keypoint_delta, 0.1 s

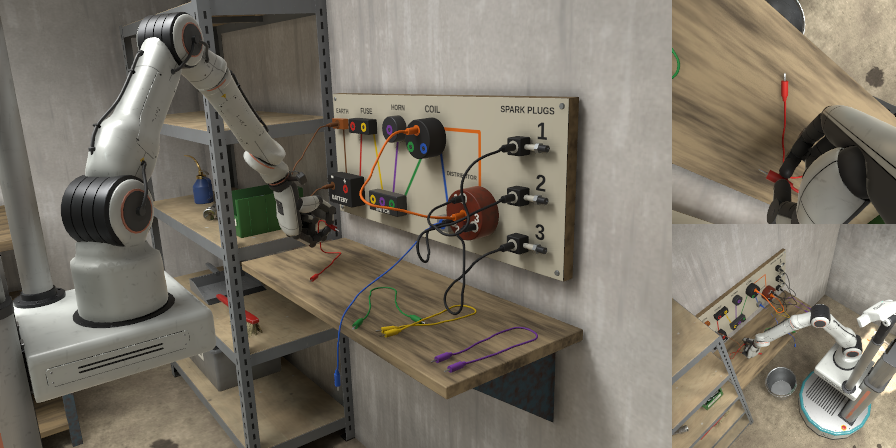R -43 437 1604, 75 39 53, -42 91 -7, 0, tips 25 52 155, 26 78 157, 9 64 89, -15 61 79, -31 59 72. Base. Camera 1315, -2 26 97, 100 7 0

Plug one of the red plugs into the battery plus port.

R515498494485481529488483529t503526485i505477485m500500500r500500500l501499501
